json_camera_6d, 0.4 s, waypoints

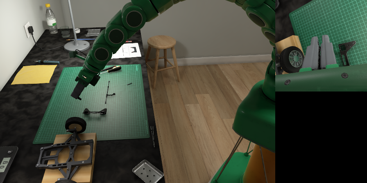R -242 10 943, -54 75 38, 12 -38 92, 7. Camera 1431, -2 -82 -58
{"arm": {"position": [-0.242, 0.010, 0.943], "rotation": [-0.832, -0.543, -0.114, 0.122, -0.379, 0.917], "gripper": 0.007}}

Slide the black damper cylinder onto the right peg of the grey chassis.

{"arm": {"position": [-0.237, 0.037, 0.868], "rotation": [-0.578, -0.692, -0.432, -0.133, -0.442, 0.887], "gripper": 0.000}}
